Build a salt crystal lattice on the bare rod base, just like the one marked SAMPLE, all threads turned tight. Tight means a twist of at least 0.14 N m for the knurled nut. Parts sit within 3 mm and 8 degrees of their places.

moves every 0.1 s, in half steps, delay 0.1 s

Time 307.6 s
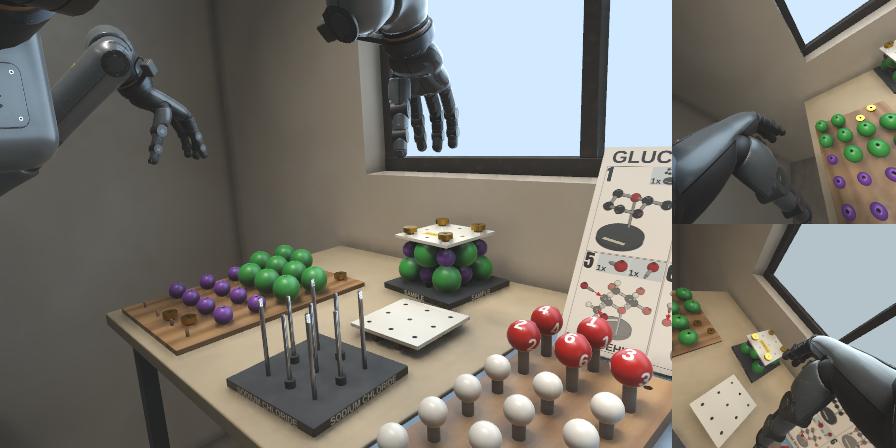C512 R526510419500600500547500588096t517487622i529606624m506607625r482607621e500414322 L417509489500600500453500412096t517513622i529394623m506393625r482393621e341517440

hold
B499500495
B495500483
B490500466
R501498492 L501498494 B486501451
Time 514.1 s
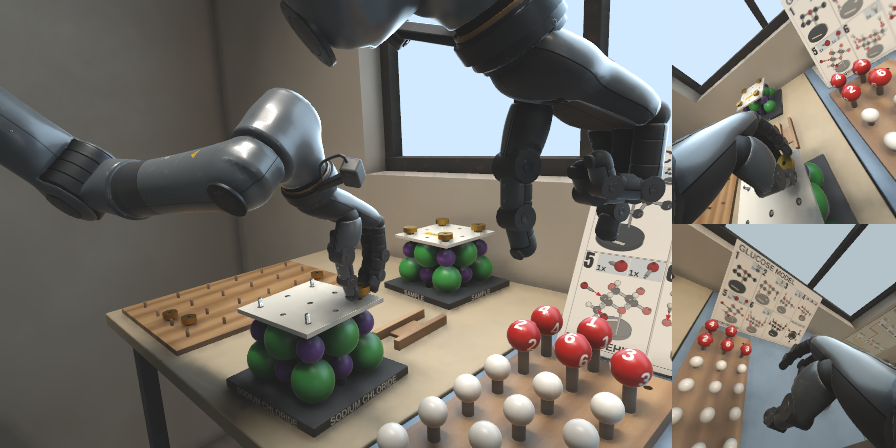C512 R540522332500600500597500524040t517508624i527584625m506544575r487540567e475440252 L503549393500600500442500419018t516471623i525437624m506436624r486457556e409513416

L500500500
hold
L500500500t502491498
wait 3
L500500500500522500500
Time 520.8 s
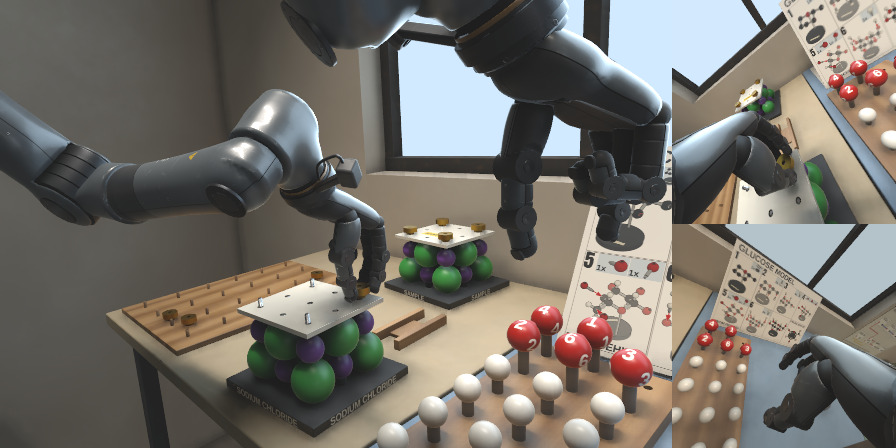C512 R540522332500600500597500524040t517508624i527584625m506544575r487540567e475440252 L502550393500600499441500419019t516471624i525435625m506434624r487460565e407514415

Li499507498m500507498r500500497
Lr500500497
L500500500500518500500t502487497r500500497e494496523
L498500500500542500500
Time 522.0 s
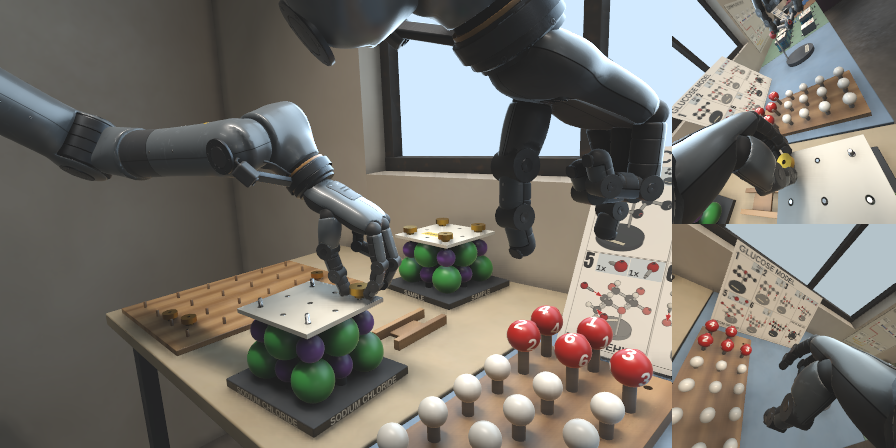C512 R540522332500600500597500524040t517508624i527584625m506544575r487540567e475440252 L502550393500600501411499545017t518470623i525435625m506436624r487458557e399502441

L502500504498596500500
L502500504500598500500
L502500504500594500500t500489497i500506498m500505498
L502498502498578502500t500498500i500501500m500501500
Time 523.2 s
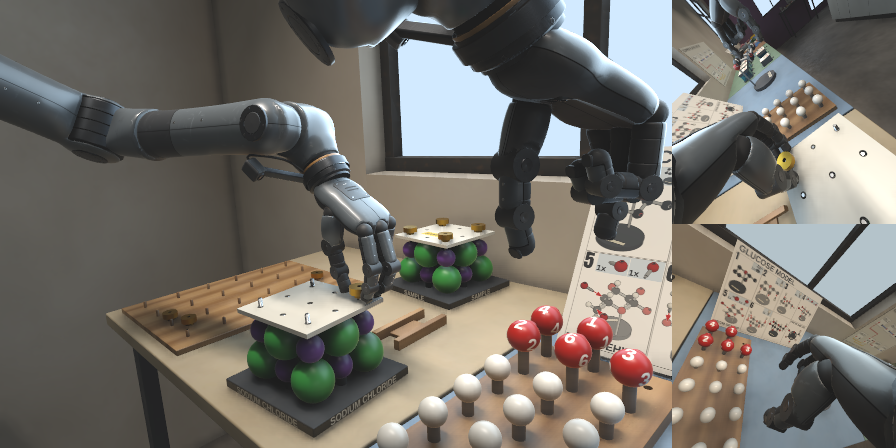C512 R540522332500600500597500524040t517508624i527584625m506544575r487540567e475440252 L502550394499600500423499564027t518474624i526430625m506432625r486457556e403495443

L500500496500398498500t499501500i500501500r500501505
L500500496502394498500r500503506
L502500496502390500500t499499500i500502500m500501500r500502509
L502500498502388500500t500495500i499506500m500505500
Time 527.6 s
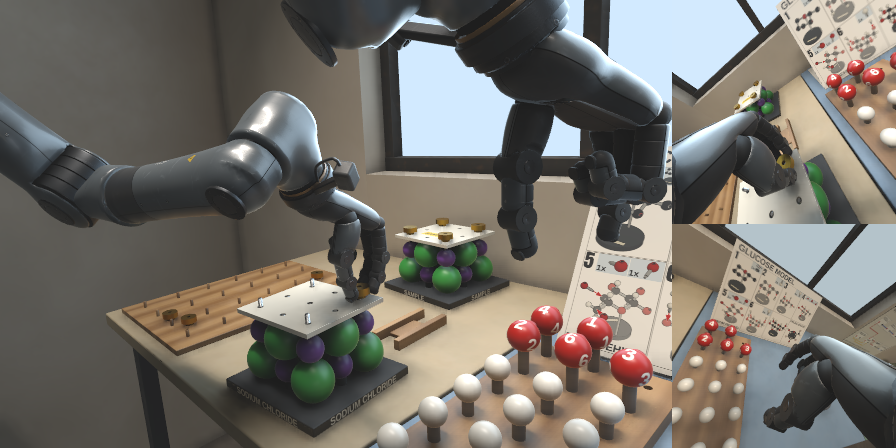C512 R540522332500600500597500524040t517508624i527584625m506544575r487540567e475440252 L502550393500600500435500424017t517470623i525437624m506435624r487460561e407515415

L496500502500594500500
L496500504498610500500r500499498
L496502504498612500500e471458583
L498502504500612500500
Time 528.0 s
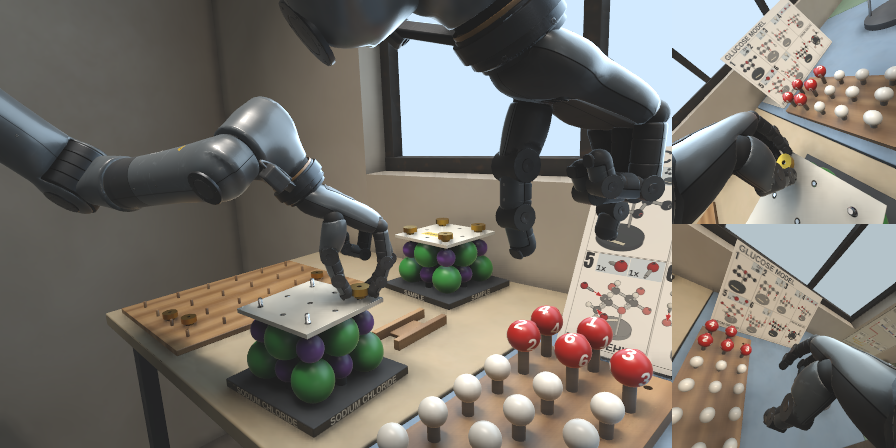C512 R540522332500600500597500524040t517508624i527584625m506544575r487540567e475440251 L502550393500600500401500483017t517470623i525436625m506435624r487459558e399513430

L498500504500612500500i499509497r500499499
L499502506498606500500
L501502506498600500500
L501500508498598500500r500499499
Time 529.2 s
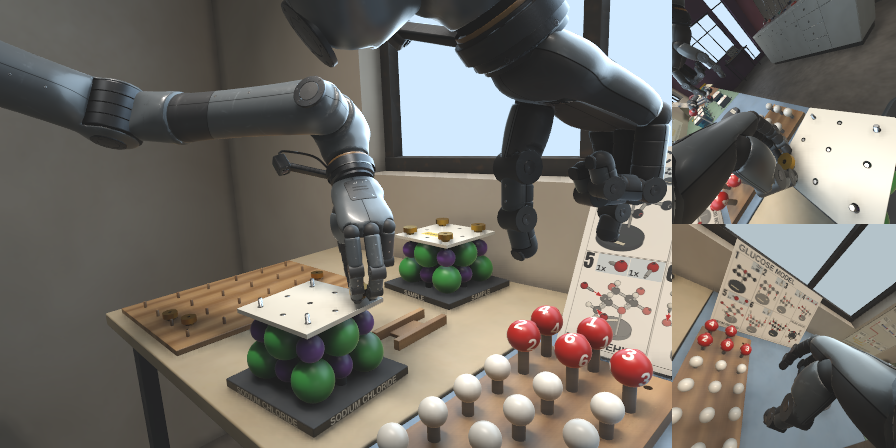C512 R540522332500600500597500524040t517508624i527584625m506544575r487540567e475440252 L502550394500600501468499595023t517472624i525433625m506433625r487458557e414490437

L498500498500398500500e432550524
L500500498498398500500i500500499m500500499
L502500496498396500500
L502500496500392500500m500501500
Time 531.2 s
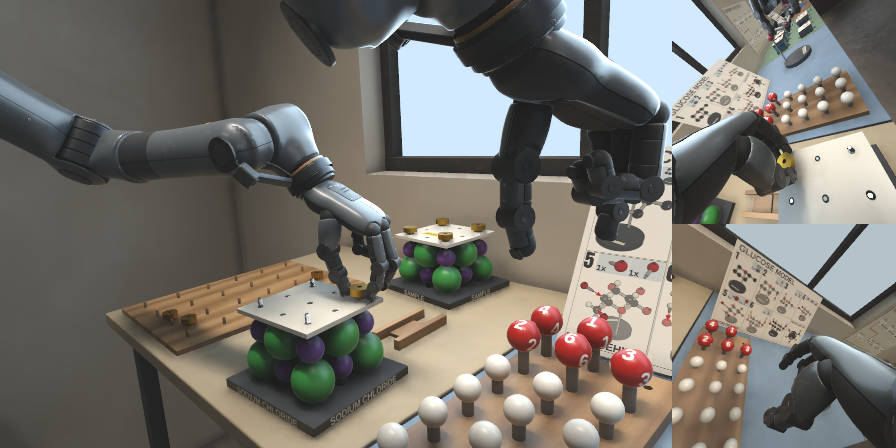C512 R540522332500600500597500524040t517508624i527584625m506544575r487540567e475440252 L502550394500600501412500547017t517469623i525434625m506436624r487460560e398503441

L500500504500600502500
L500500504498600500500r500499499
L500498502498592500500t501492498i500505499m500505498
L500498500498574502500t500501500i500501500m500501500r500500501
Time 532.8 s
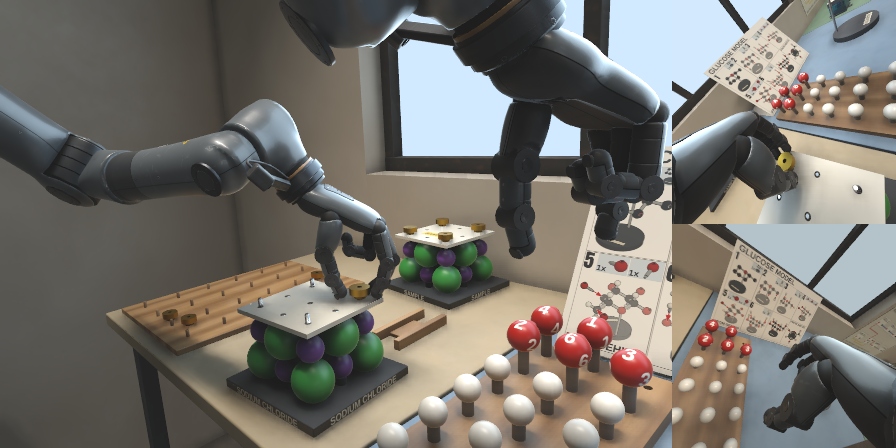C512 R540522332500600500597500524040t517508624i527584625m506544575r487540567e475440252 L502550394500600499402500482027t517475623i526430625m506431624r487460563e397510434

L504500498502394500500t500496500
L502500498502414500500t500501500i500499500m500502500
L500500500502440500500t501494499i500502499m500502499r500499499
L498500500502470500500t502487496i500505498m500505497r500500497
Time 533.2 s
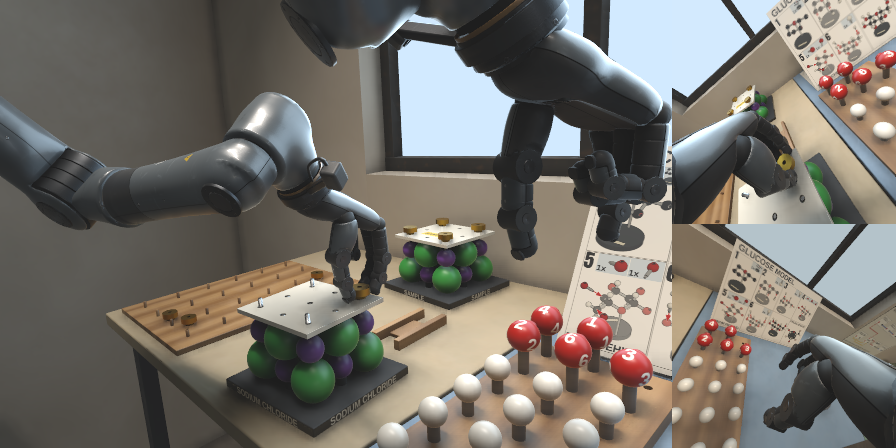C512 R540522332500600500597500524040t517508624i527584625m506544575r487540567e475440252 L502550393500600499435500424022t516473623i525434625m506435625r487460566e405516416

Lt502483495i499508498m500507497
Lt502490497i500505498m500504498r500500497
Lt502490498i499507499m500504499r500500497
L500498502500506502500r500500497e501494510
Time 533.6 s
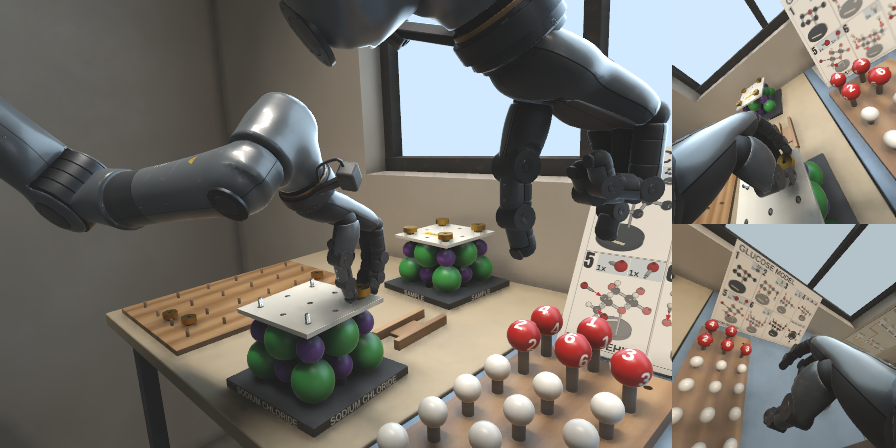C512 R540522332500600500597500524040t517508624i527584625m506544575r487540567e475440251 L502550393500600500441500419018t516470623i525434624m506436624r487460563e407516413

L500498500500526502500r500500497e491496529
L498500500500552500500t501489497r500500497
L498500502500582500500
L498500502498602500500t501488497r500499498e457480584
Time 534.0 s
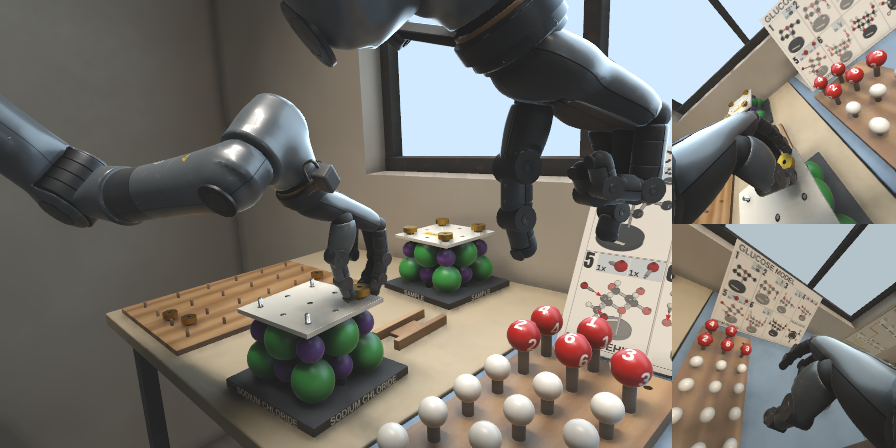C512 R540522332500600500597500524040t517508624i527584625m506544575r487540567e475440252 L502550393500600500422500438018t517470623i525434625m506436624r487460559e404516418

L498500502498610500500t501487496i499508497m500505498
L498500502498610498500t501485495r500499499
L498500502498610498500t501484495i499509497m500506498r500499499
L498498502498608500500r500499499
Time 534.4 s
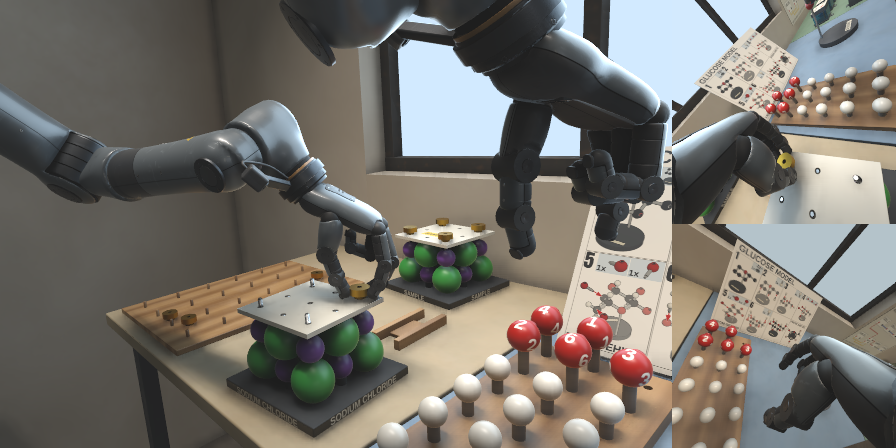C512 R540522332500600500597500524040t517508624i527584625m506544575r487540567e475440252 L502550393500600501401500514017t517469623i525434624m506436624r487459557e397509435

L500500504498604500500i499510497r500499499
L500500504498602500500
L500498504498600500500
L502498502500600500500t501488496i499509498m500506498
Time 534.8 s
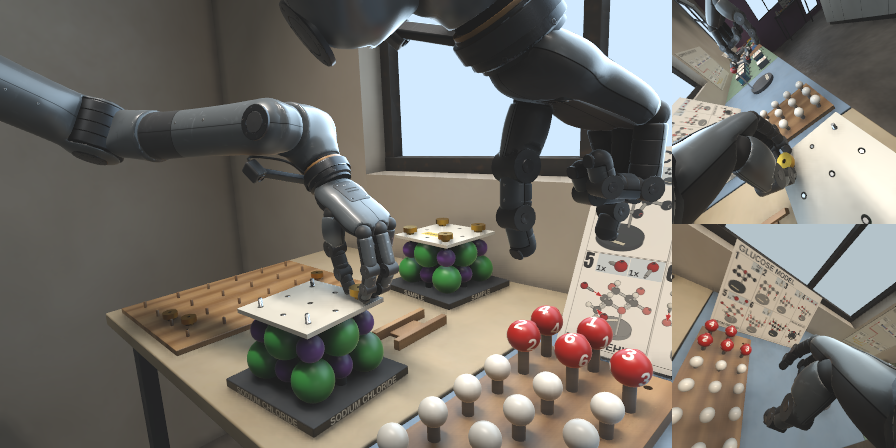C512 R540522332500600500597500524040t517508624i527584625m506544575r487540567e475440252 L502550394500600501439499579017t517469623i525434624m506436624r486458556e403496442

L502498500498586500500t500495499i500504499m500503499
L500496500498566500500t500501500i500499500m500499500
L500496500498522502500
L500498498500474502500t500501500i500498500m500498500
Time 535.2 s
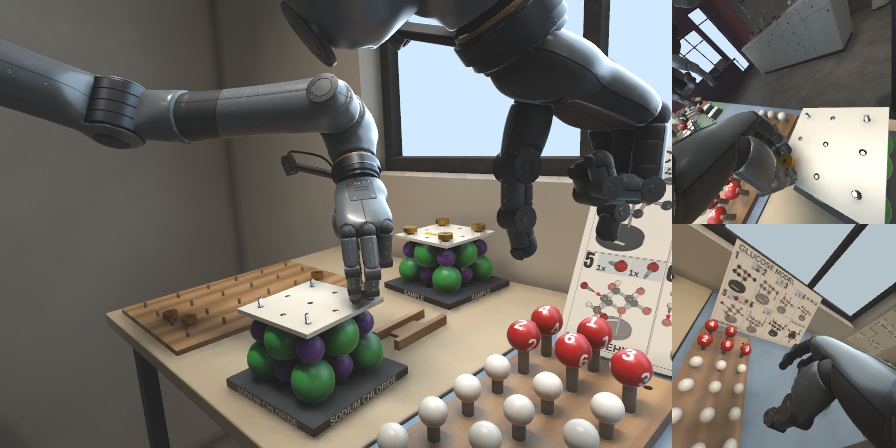C512 R540522332500600500597500524040t517508624i527584625m506544575r487540567e475440252 L502550394501600500490500600020t517471623i525433625m506435624r486458556e416490434

L498500500502434502500t500501500i500498500m500497500
L496502500500410500500t500502500i500498500
L496502498500400500500i500500499e429548532
L498500496498398500500i500501500m500499500r500500501
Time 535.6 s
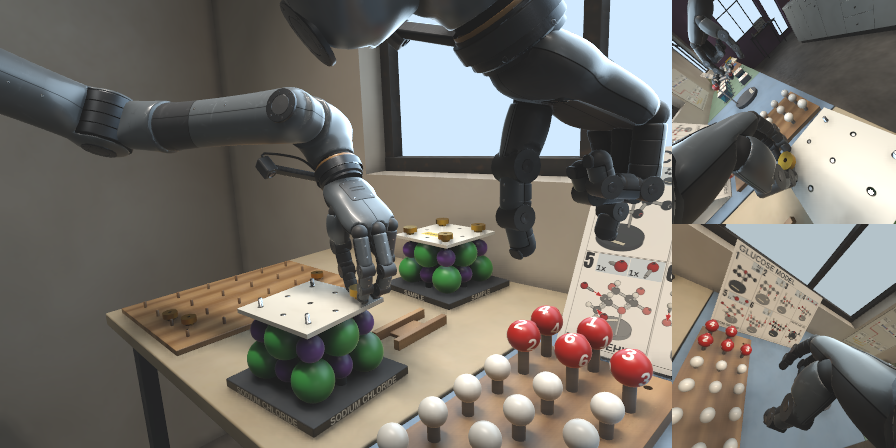C512 R540522332500600500597500524040t517508624i527584625m506544575r487540567e475440252 L502550394500600501442499582025t517473623i526430625m506432624r486458556e408493440

L500498496500396498500t500501500i500501500r500501502e451562488
L499500494500392498500
L501500494500388498500t500501500r500501503
L502500498502388500500t500502500m500499500r500501505
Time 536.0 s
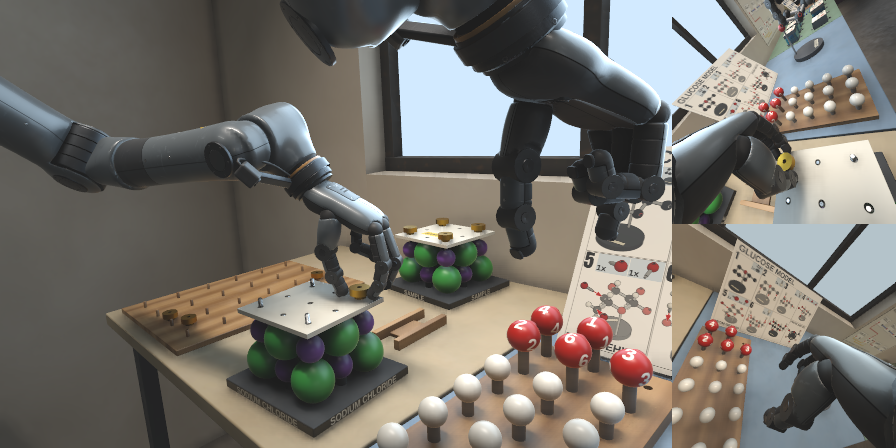C512 R540522332500600500597500524040t517508624i527584625m506544575r487540567e475440252 L502550393499600499402499517025t517474623i525431624m506432624r487458558e397506439

L502500500502388500500t500496500i500504500m500505500r500501508
L502500498502388500500t500496500m500505500e539528414
L502500498504400500500i500504500
L502500498504422502500t500499500i500501500m500501500
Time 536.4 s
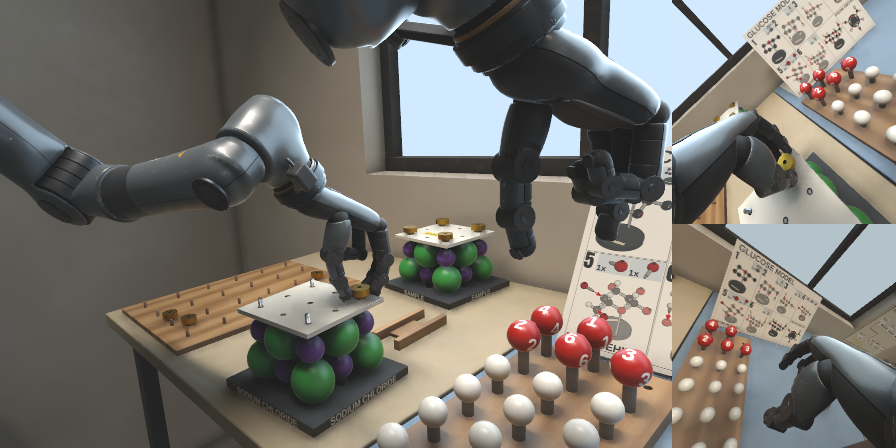C512 R540522332500600500597500524040t517508624i527584625m506544575r487540567e475440252 L502550393500600499420500440021t517472623i525434625m506434625r487460566e401516423

L500500500502462502500t501492498i500503499m500504498r500500499
L498500500502512500500t502485496i500506498m500507497r500500497
L498500502502556500500t502483495i499507498m500509496e475496552
L498500502500588500500t502483495i499508498m500509497r500500497
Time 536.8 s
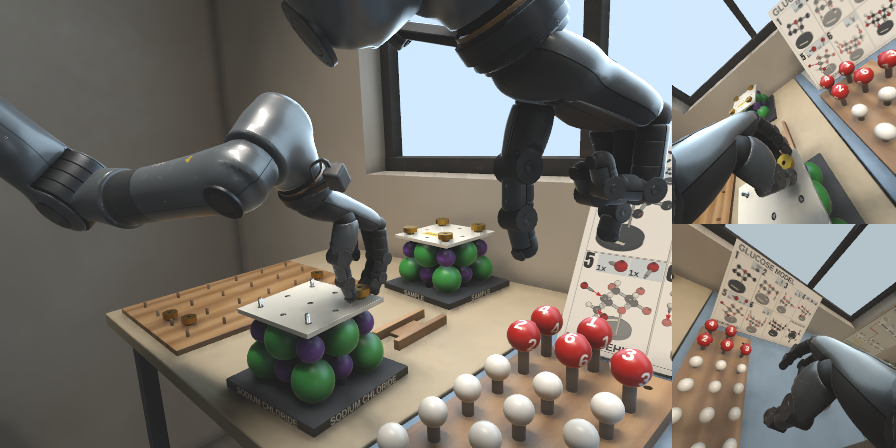C512 R540522332500600500597500524040t517508624i527584625m506544575r487540567e475440252 L502550393500600500428500430018t517470623i525436624m506435624r487460564e405516415

L498500502498604500500t501484495m500509497r500500497
L498500502498610500500e469464583
L498500502500612500500r500500497
L498500504500612500500
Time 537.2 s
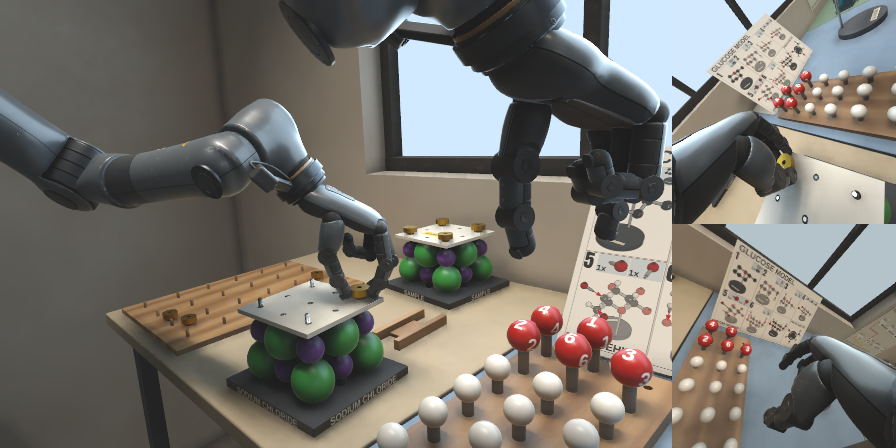C512 R540522332500600500597500524040t517508624i527584625m506544575r487540567e475440252 L502550393500600501400500499017t518470623i525436624m506436624r487460561e398512432

L500500504498608500500r500499497
L500500504498604500500
L501500506498602500500
L503500506498604500500r500499499
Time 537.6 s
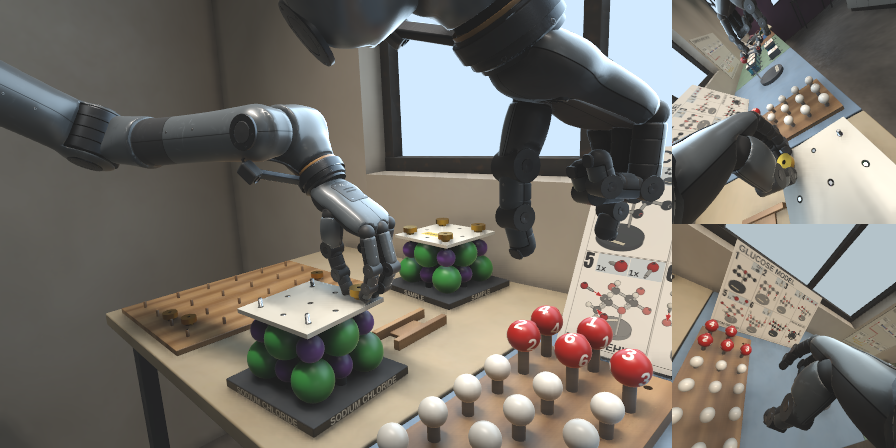C512 R540522332500600500597500524040t517508624i527584625m506544575r487540567e475440252 L502550393500600501429499571017t518469623i525436624m506436624r487459558e402498442

L502498504498598500500t500490498i500505499m500506498
L502498502498582500500t500498500i500501500m500501500
L502498500498552500500t500501500i500499500m500499500r500501501
L500498500500504500500t499501500i500499500m500499500
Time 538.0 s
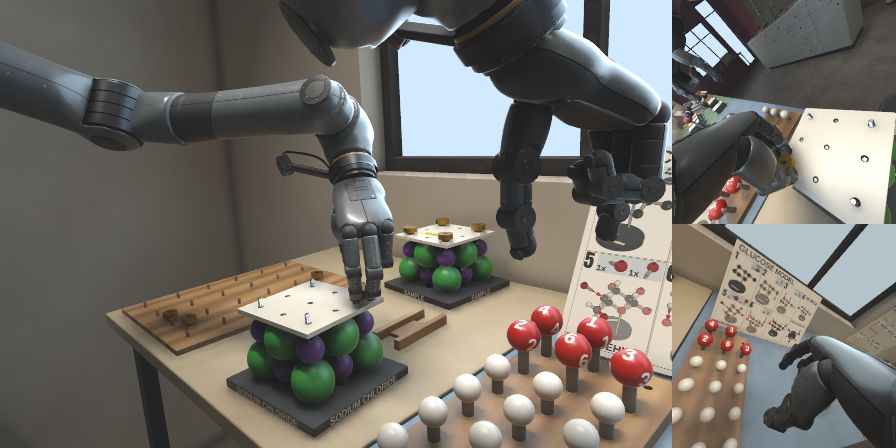C512 R540522332500600500597500524040t517508624i527584625m506544575r487540567e475440251 L502550394501600500486500599019t519470623i525435625m506435625r487458557e415491435

L500498500500458502500t499502500i500498500m500498500
L498500502500422502500t499502500i500498500m500497500
L498502500500404502500t500502499i500498499e429540540
L496502498500398500500e430556522
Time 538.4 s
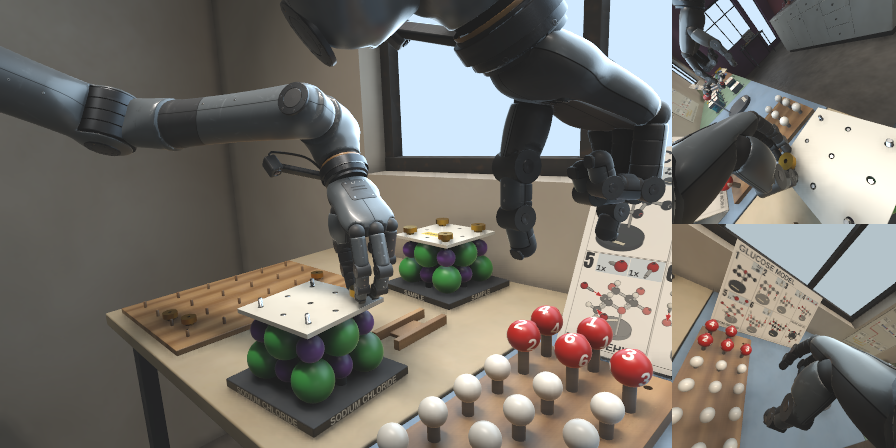C512 R540522332500600500597500524040t517508624i527584625m506544575r487540567e475440252 L502550394499600501451499587024t518473623i525432625m506432625r487459558e410493439

L500500496500398498500
L500500496500396498500
L501500494500392500500
L502500496502388500500t500501501i500500501r500501503
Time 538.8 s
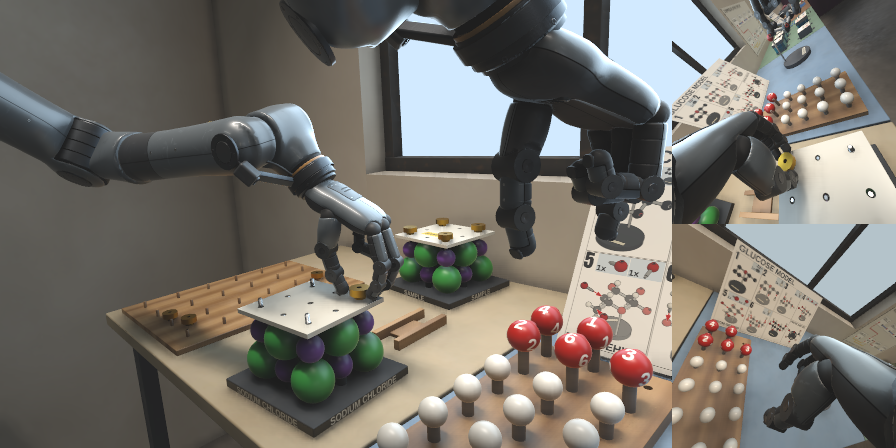C512 R540522332500600500597500524040t517508624i527584625m506544575r487540567e475440252 L502550394499600500404499529026t518474623i526431624m506431625r487459558e398504440

L502500498502388500500t499501501m500503500r500501509
L502502498502388500500t499498501i500503501m500505500
L502500498504390500500t499496500i499505500m500505500r500500505
L502500500504408502500t500495500i499506500m500504500
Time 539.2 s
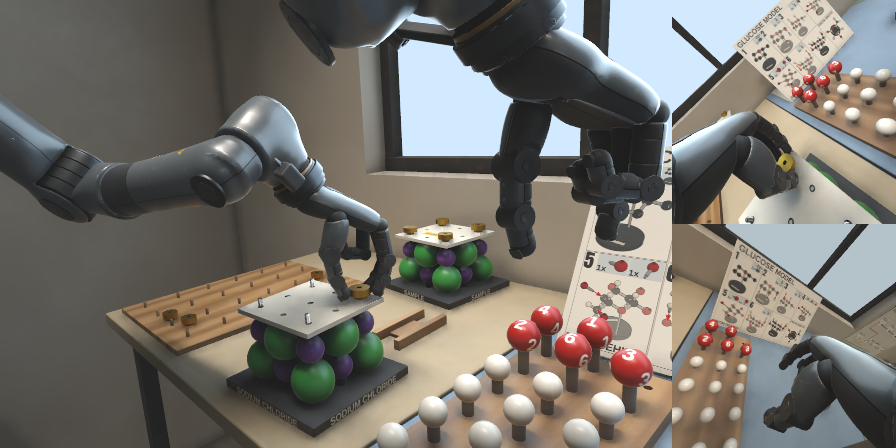C512 R540522332500600500597500524040t517508624i527584625m506544575r487540567e475440252 L502550393500600499414500449024t517474624i525432625m506435625r487460566e400515425

L500500500502434502500t500498499i500502499m500502499
L498502500502462502500t501492498i500504499m500505498r500500498
Lt502485496i500506498m500509496r500500497
Lt502483495i499508498m500510496
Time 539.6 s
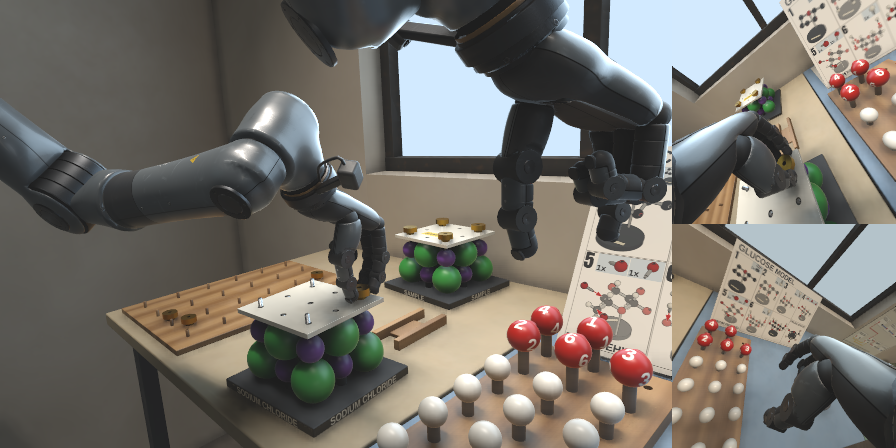C512 R540522332500600500597500524040t517508624i527584625m506544575r487540567e475440251 L503550393500600500441500419019t517471623i525436624m506435625r487460566e406517412

Lt502483495i499508498m500511496r500500497
L498500500500502500500r500500497
L498500500500520500500r500500497
L498500500500544500500r500500497e480498542
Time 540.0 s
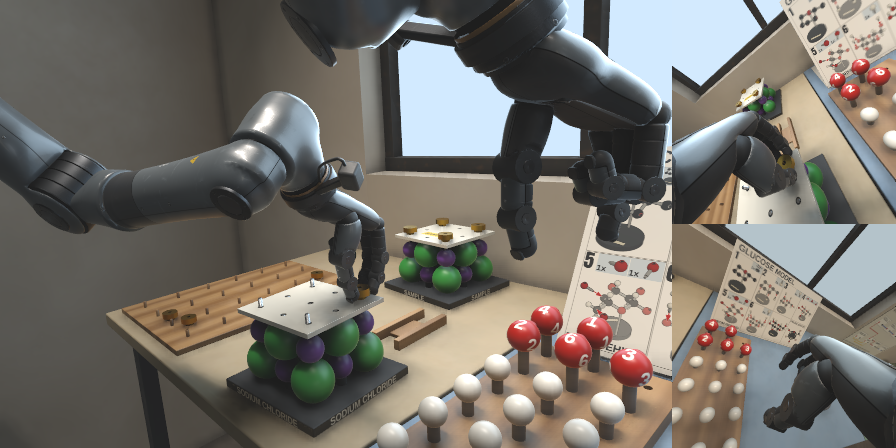C512 R540522332500600500597500524040t517508624i527584625m506544575r487540567e475440251 L502550393500600500440500420017t517470623i525437624m506436625r487460562e407517412

L498500500500574500500t501486496i499507498m500509496r500500497
L496500500500598500500t500488497i500505498m500508497
L496500502498608500500t500486496i500506498m500509497r500499498e461474586
L496500502498610500500t500485495i499508497m500510496
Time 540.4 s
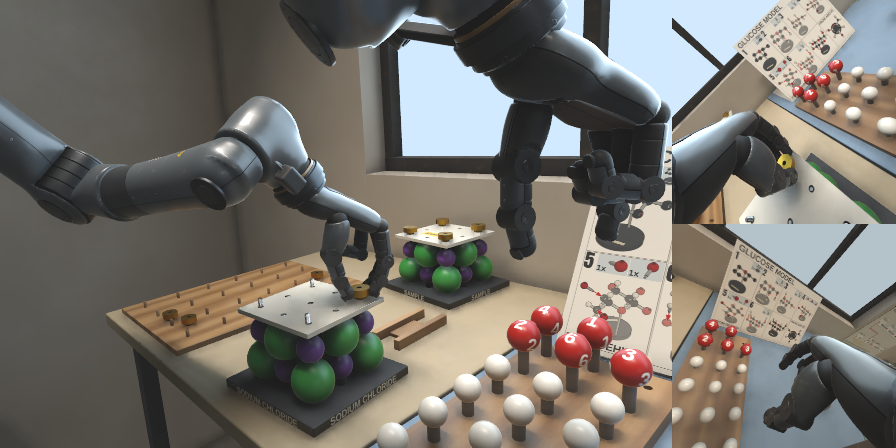C512 R540522332500600500597500524040t517508624i527584625m506544575r487540567e475440252 L502550393500600501406500467017t518470623i525437624m506436625r487460559e400515424

L496500502498612500500t500484495r500499499
L498500502498610500500r500499499
L498500504498606500500r500499499
L499500506498604500500
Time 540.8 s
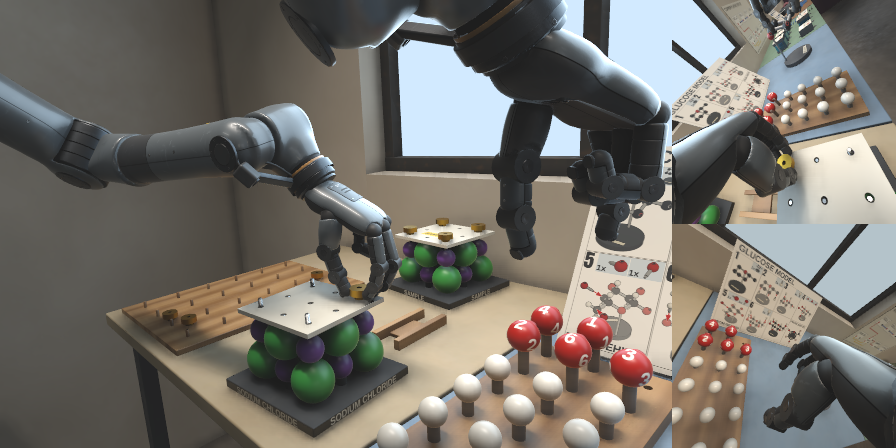C512 R540522332500600500597500524040t517508624i527584625m506544575r487540567e475440252 L502550393500600501411499546017t518470623i525437624m506436625r487458557e398505439

L501500506498602500500
L502500504500604500500t500485496r500499500
L502498502498594500500t500493498i500504499m500505498
L502498502498574500500t500500499i500499500m500500501r500501500
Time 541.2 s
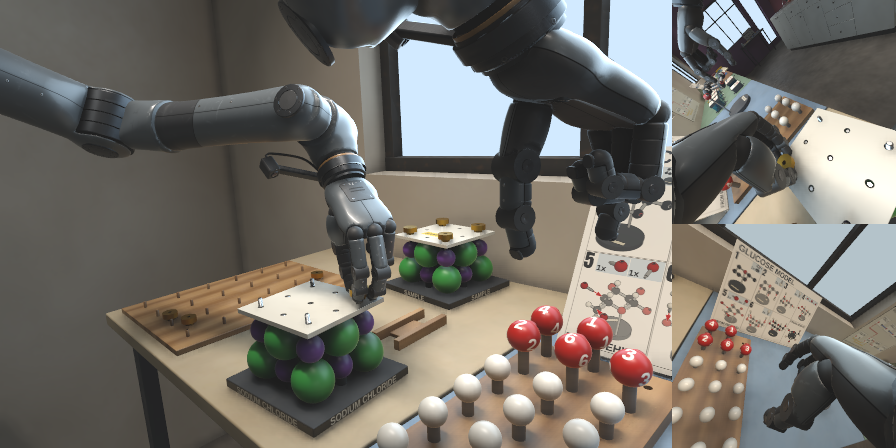C512 R540522332500600500597500524040t517508624i527584625m506544575r487540567e475440251 L502550393500600501468499595017t518470623i525437624m506436625r486457557e410493439

L502498502498532500500t500501500m500499500r500501500
L500498500500482500500t499501500i500498500m500498500
L498500502500440502500t499501500i500498500m500497499
L498502502500412502500t499502500i500498500m500497500
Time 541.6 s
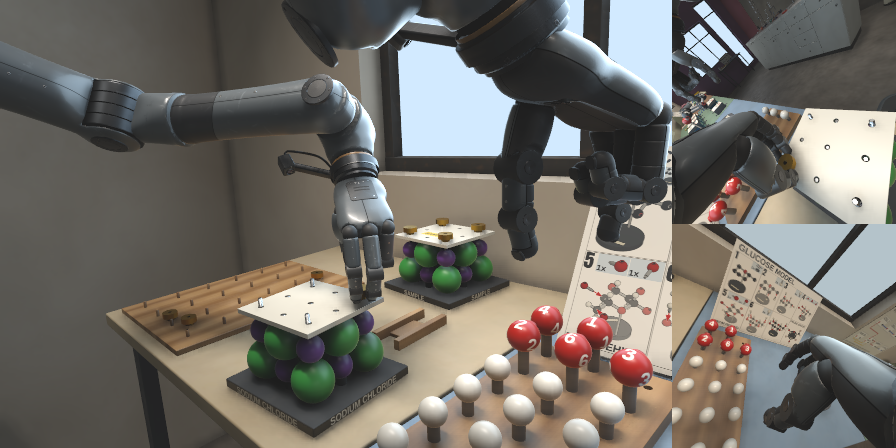C512 R540522332500600500597500524040t517508624i527584625m506544575r487540567e475440252 L502550394500600500477500597022t518473623i525434624m506434625r487458557e415491434

L498502498500400500500i500498500m500498500e429548532
L498502496500400498500t500501500e435560510
L500500496500398498500
L502500496500394500500t500501500m500499500r500501504
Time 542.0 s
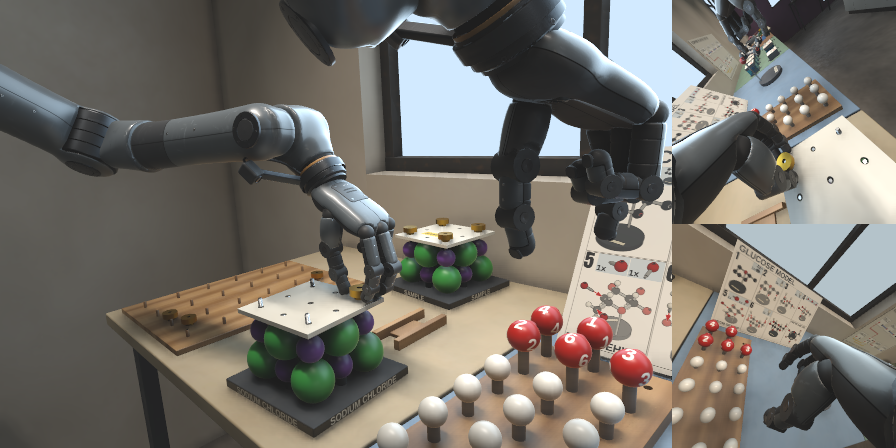C512 R540522332500600500597500524040t517508624i527584625m506544575r487540567e475440252 L502550394500600501418499557026t517474623i525432624m506432625r487458557e401500441

L501500494500390500500r500501505
L502500496502388500500r500501505
L502500498502388500500t500497500i500504500m500505499r500501507
L502502500502388500500
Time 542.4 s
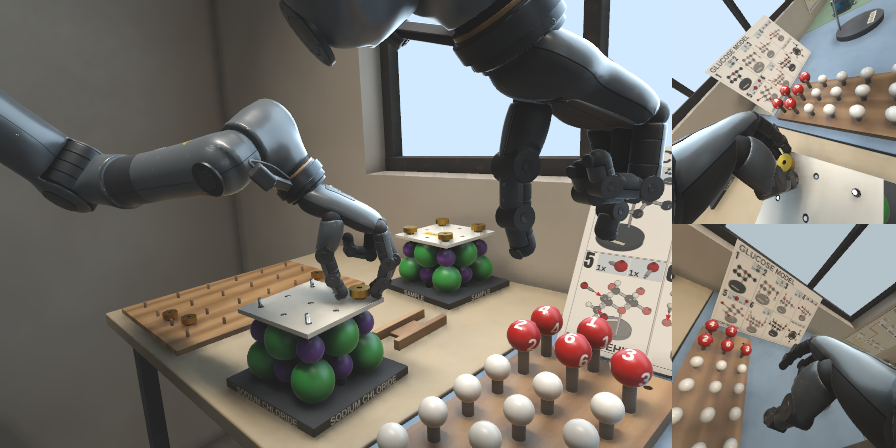C512 R540522332500600500597500524040t517508624i527584625m506544575r487540567e475440252 L502550393500600499402500480027t517475623i525432624m506431625r487459562e397512432

L502502500504396502500i500504501m500505500
L500500498504418502500t500500501i500499500m500504500
L498500498502452502500t500495499i500502499m500501499r500500499
L498502500502502502500t501489497i500505498m500505497r500500497
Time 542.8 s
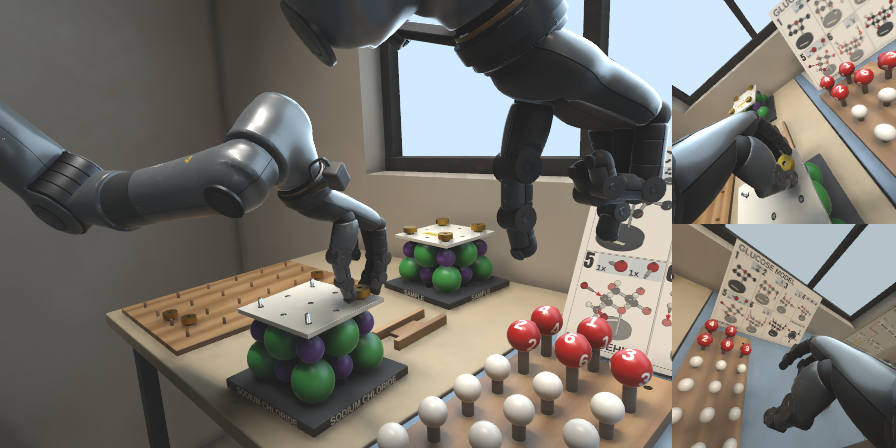C512 R540522332500600500597500524040t517508624i527584625m506544575r487540567e475440252 L503550393501600500436500423021t517473624i525435625m506435625r487460567e405517414

L496502500502548502500t501484495i499508498m500508496e480498546
L496500502500584500500t501487496i500506498r500500497
L496500502500604500500t500490498i500505499m500507498r500500497
L496500504500610500500t500489497i500506499r500500497e465468585
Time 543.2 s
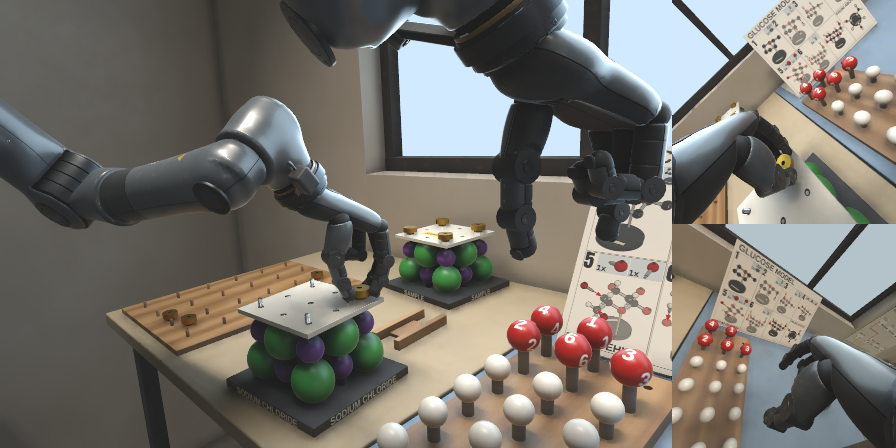C512 R540522332500600500597500524040t517508624i527584625m506544575r487540567e475440251 L502550393500600500410500456017t518470623i525436624m506435624r487460563e401517421

L496500504500612500500t500487496i499507498m500508497r500500497
L498500504498612500500r500500497
L499500506498608500500t501485496i499509498m500510497
L501500506498606500500r500499498
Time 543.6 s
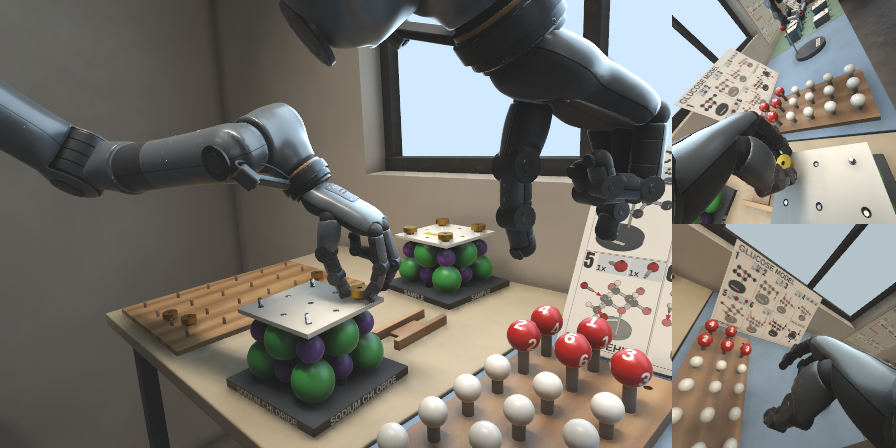C512 R540522332500600500597500524040t517508624i527584625m506544575r487540567e475440251 L502550393500600501407500536017t517470623i525437624m506435624r487460559e397508437

L503500506500602502500
L503500506500602502500
L503500506498602500500t500488497i500506498m500507498r500499499
L502498504498586500500t500496499i500502499m500502499r500500499
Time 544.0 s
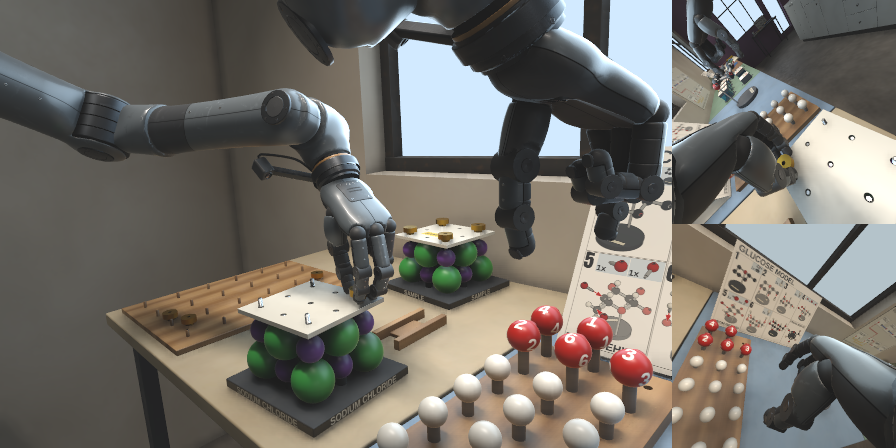C512 R540522332500600500597500524040t517508624i527584625m506544575r487540567e475440251 L502550393500600501457499590017t518470623i525437625m506436625r487459558e407495440

L502498502498560500500t500501500i500499500m500499500r500501500
L502500500498514500500i500499500m500499500r500501501
L502500500500466500500t499502500i500499500m500498500
L500500502502428502500t499502500i500498500m500497500
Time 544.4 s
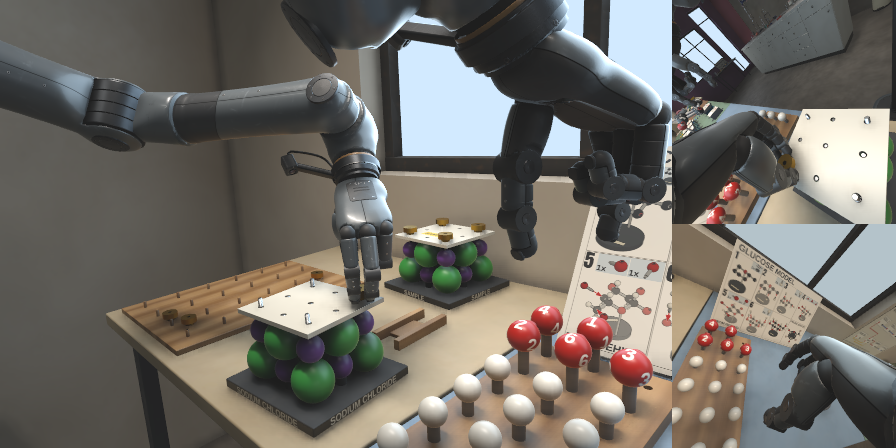C512 R540522332500600500597500524040t517508624i527584625m506544575r487540567e475440252 L502550394500600500483500599020t519472623i525435625m506434625r487460558e416491433

L498500500500406502500t499503500i500497500m500497500e431540540
L498502498500398500500t500502500e428558520
L500500496500396498500i500499500
L500500496500392498500
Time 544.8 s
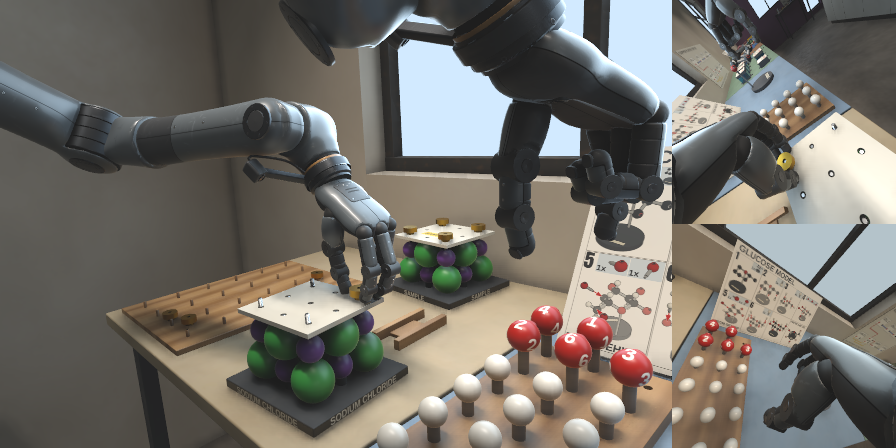C512 R540522332500600500597500524040t517508624i527584625m506544575r487540567e475440252 L502550394499600501424499566026t518474623i525432625m506431625r487460558e403499440

L500500496500390500500t499500500i500499500r500500504
L502500496500390500500t499501500r500501505
L502500498502388500500t499499500i500503499m500503499r500500508
L502502500502388500500t499496501i499506500m500506500
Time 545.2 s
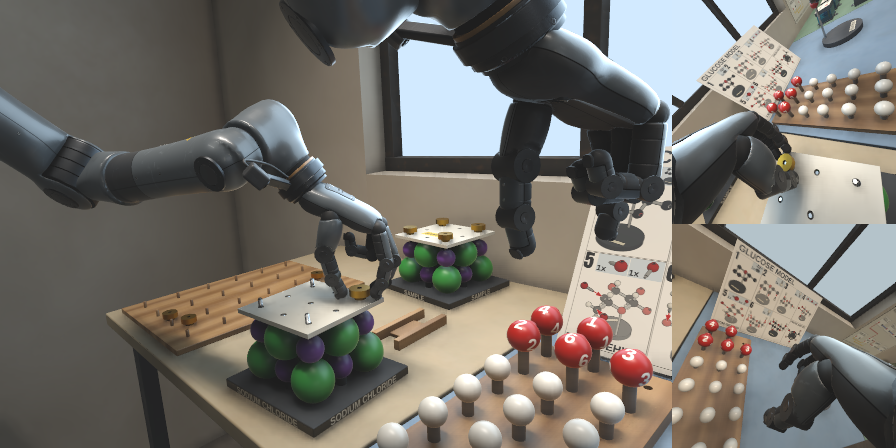C512 R540522332500600500597500524040t517508624i527584625m506544575r487540567e475440252 L502550393500600499400500491027t518475623i526431625m506431625r487460562e397511433

L502502498502390500500t499496500
L502502498502406502500t500495500i500504500m500501500
L500502500502430502500t501495498i500502499m500502498
L498502500502460502500t502488497i500504498m500506497r500500497
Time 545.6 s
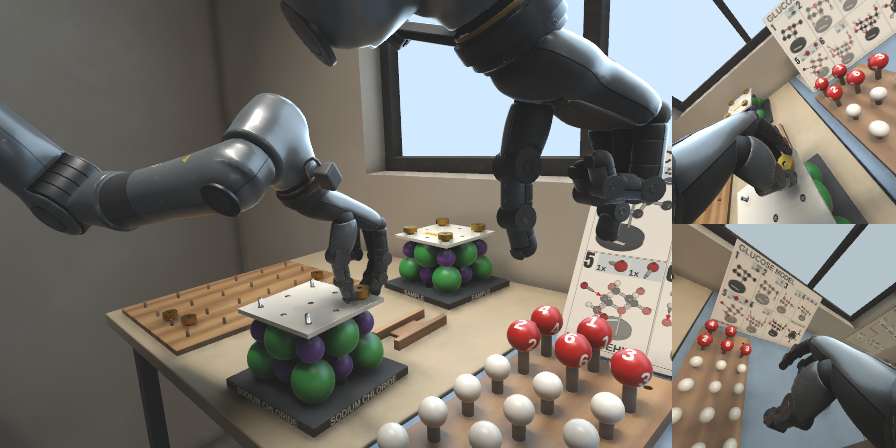C512 R540522332500600500597500524040t517508624i527584625m506544575r487540567e475440252 L503550393501600499432500426020t516472624i525436625m506434625r487460567e403518415

L496502500502484502500t503482494i499507497m500510496
L498500500502496502500i499508498r500500497
Li499509498r500500497
Lr500500497
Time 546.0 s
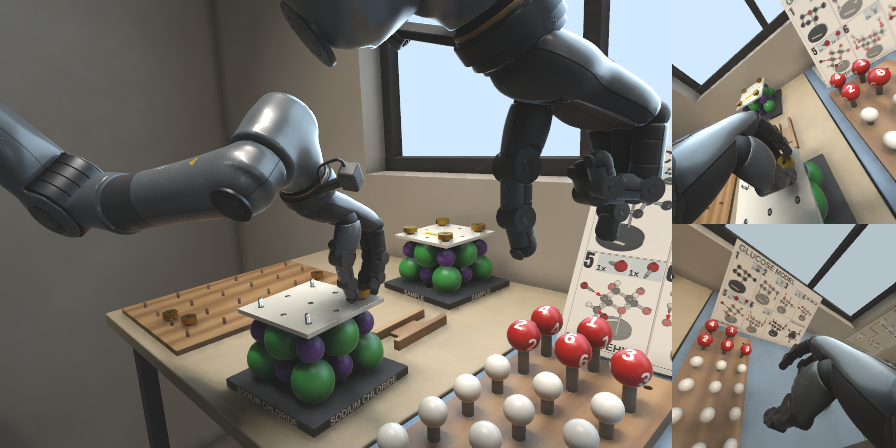C512 R540522332500600500597500524040t517508624i527584625m506544575r487540567e475440252 L502550393501600500442500419017t517470623i525436624m506435624r487460564e406517410

L498500500500518502500r500500497
L498500500500542502500t501484495r500500497
L498500500500572500500e468498565
L498500502498596500500r500499497
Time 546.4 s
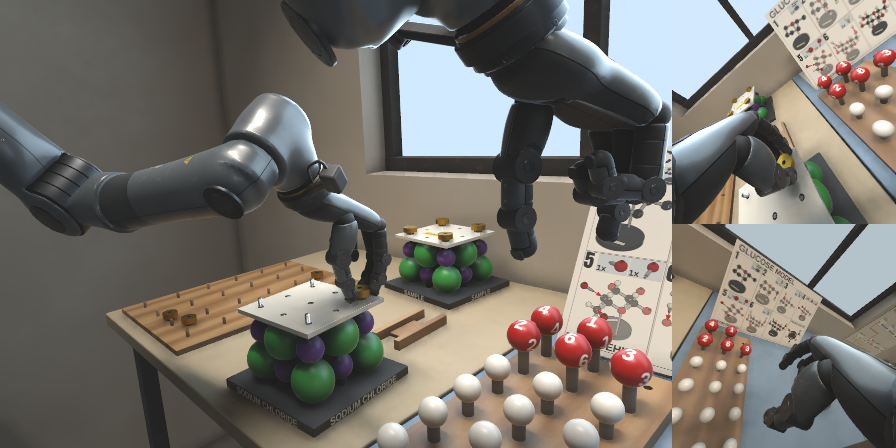C512 R540522332500600500597500524040t517508624i527584625m506544575r487540567e475440252 L502550393500600501426500433017t517470623i525436625m506435624r487460560e404518414

L498500502498606500500
L498500502498610500500e473462583
L498500502498610500500r500499499
L498500504498610500500
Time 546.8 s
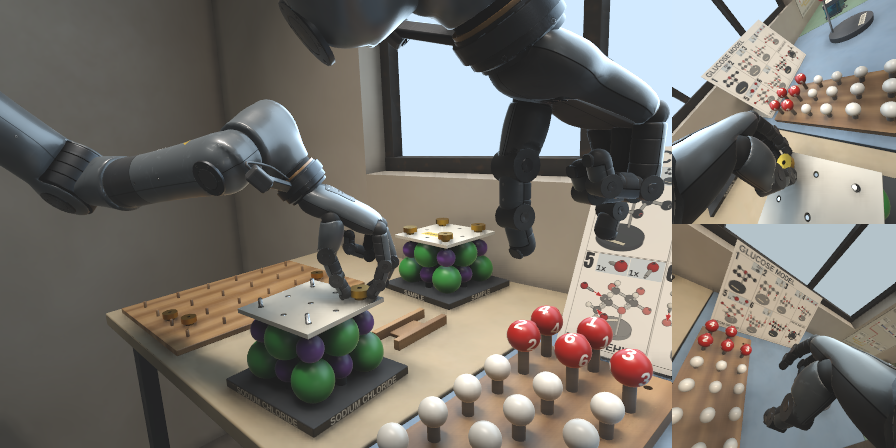C512 R540522332500600500597500524040t517508624i527584625m506544575r487540567e475440252 L502550393500600501400499506017t517470623i525436625m506435624r487459557e397513431

L498500504498608500500
L500500504498606500500
L500500504498604500500
L502500504498606500500t501485495r500499500
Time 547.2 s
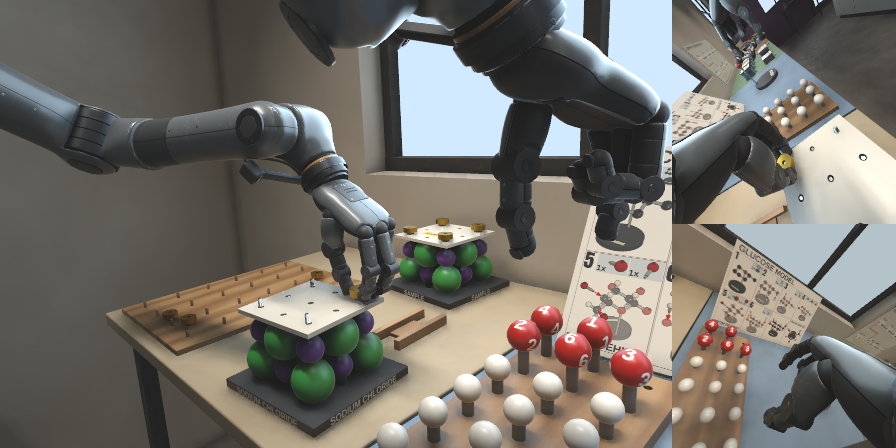C512 R540522332500600500597500524040t517508624i527584625m506544575r487540567e475440251 L502550393500600501435499576017t517470623i525436625m506436624r487458557e402499441

L502498502498594500500t500493498i500504499m500504499
L502498500498572500500t499500500i500501500m500499500r500501500
L502498500500532502500t500501500i500499500r500501500
L500498500500484502500t500501500i500498500m500498500
